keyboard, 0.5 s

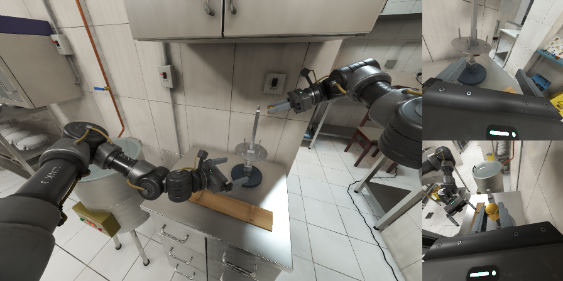R 234 198 539, -89 43 17, 19 0 98, 25. L 84 377 394, 85 17 50, 51 0 -86, 110. Base. Camera 1429, 0 54 84, 100 0 0

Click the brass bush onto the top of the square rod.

R> a30 r36 w3 x25
